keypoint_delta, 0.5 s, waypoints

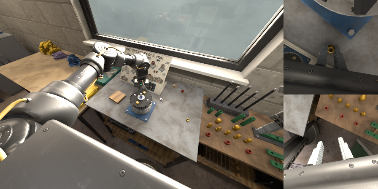R 477 357 136, 0 100 0, 98 0 18, 39. L -3 592 550, -1 100 0, -100 -1 6, 17. Base. Head 22 49. Camera 608, 0 75 66, 100 0 0

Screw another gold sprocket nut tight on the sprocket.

R500500500 L499484500518501498485500502 B500500500
